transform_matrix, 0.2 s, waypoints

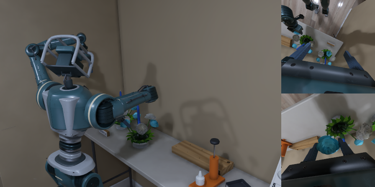R 391 -40 237, 56 -21 -80, 34 94 0, 65. L 339 241 575, 0 0 -100, 0 100 0, 110. Base. Camera -843 -1216 1037, 72 61 -33, 63 -78 -5
right matrix: -0.754 0.339 0.563 0.391 0.270 0.941 -0.206 -0.040 -0.599 -0.003 -0.801 0.237; gripper: 0.065
left matrix: -1.000 -0.001 0.000 0.339 -0.001 1.000 0.001 0.241 0.000 0.001 -1.000 0.575; gripper: 0.110
base: 0.000 0.000 0.000

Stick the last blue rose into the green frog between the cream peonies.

right matrix: -0.721 0.247 0.648 0.408 0.195 0.969 -0.153 -0.001 -0.665 0.016 -0.746 0.236; gripper: 0.063
left matrix: -1.000 -0.001 0.001 0.340 -0.001 1.000 0.000 0.241 -0.001 0.000 -1.000 0.575
